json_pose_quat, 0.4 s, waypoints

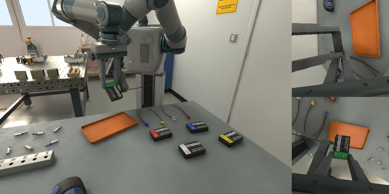R 577 59 190, -8 -15 -99, 89 -45 0, 49. L 538 106 164, 46 62 -63, -29 -57 -77, 14. Camera 1085 414 395, -86 -32 -40, -36 93 1
{"right": {"position": [0.577, 0.059, 0.190], "rotation": [0.044, 0.849, 0.521, -0.073], "gripper": 0.049}, "left": {"position": [0.538, 0.106, 0.164], "rotation": [0.400, -0.871, 0.237, -0.157], "gripper": 0.014}}

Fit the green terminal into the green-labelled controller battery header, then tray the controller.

{"right": {"position": [0.577, 0.060, 0.190], "gripper": 0.040}, "left": {"position": [0.540, 0.105, 0.164], "gripper": 0.000}}
